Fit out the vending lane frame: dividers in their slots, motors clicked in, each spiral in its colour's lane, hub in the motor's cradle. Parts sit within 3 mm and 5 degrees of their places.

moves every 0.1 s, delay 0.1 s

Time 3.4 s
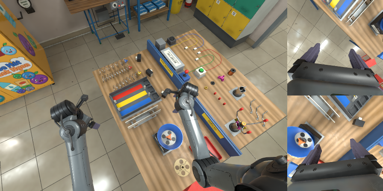C564 R544702335489599508513493599094e555651243 L424675299509599509587497450094e447644212

hold
B502499504
B506496513
B511491525
B517487538
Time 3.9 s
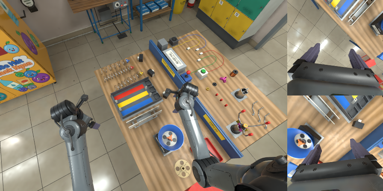C564 R549703335489599508511493599094e563652242 L430676297509599509588497452094e455645210

B523484549
B528481558
B531479565
B533477571
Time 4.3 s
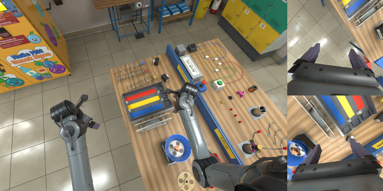C564 R553704333489599508513493599094e565653241 L433677297509599509587497451094e457646210

B535477574
B535477575
B535477574
B533478570
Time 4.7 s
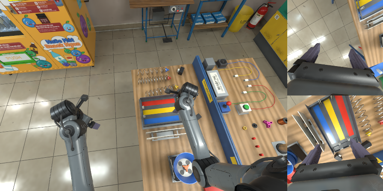C564 R547704341489599508510493599094e562653246 L428677301509599509588497453094e454646214

B530479564
B526482556
B522485547
B516488536
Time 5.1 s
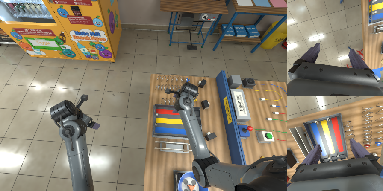C564 R550705332489599508513494599094e561654240 L430678297509599509587497450094e453647209

B510492524
B505496512
hold
hold
